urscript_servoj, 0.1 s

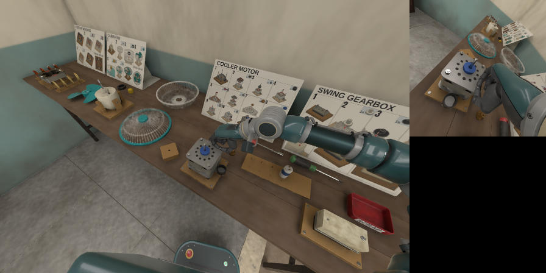R joints 84 46 -92 116 88 -43 2, 452 22 113, -6 13 -99, 37 92 10, 0, tips 17 37 106, 19 58 108, 7 44 66, -10 40 59, -21 40 53. Torso joints 646. Base. Camera 129 13 564, 63 13 -76, 20 -98 0
servoj([1.4672, 0.8034, -1.6072, 2.0221, 1.5395, -0.7592, 0.0270])
rq_move(255)
set_thumb([0.017, 0.037, 0.106])
set_index([0.019, 0.058, 0.108])
set_middle([0.007, 0.044, 0.066])
set_ring([-0.010, 0.040, 0.059])
set_little([-0.021, 0.040, 0.053])
set_torso([0.646])
set_base([0.000, 0.000, 0.0000])

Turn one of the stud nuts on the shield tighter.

servoj([1.4806, 0.8082, -1.6271, 2.0848, 1.3339, -0.7770, 0.3604])
set_thumb([0.021, 0.059, 0.090])
set_index([0.024, 0.036, 0.091])
set_middle([0.007, 0.044, 0.064])
set_ring([-0.010, 0.041, 0.057])
set_little([-0.021, 0.041, 0.052])
set_base([0.000, 0.000, 0.0001])
